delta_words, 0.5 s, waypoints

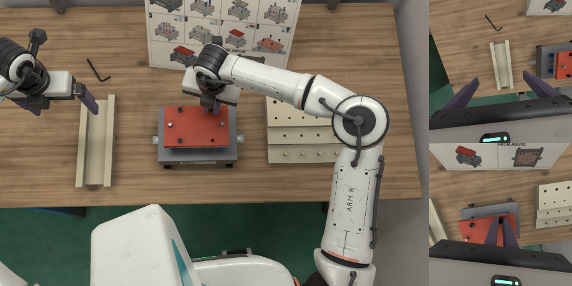R -2 945 335, 0 100 0, 96 0 -27, 12. L -353 866 305, 0 100 0, 100 0 2, 128. Base. Camera 1104, 1 97 25, 100 -1 0

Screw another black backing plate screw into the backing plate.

R right 0 cw 62 close 3 L right 0 B500500500
